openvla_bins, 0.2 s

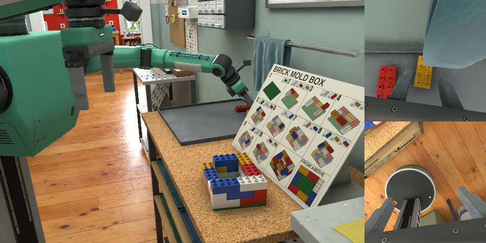R -159 -52 603, 5 94 33, -18 34 -92, 110. L 287 -79 1352, 64 69 34, 10 36 -93, 44. Base. Camera 451, -5 -94 -33

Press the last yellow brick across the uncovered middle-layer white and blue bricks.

128 128 128 128 128 128 255 128 129 127 128 128 128 103 128 128 128
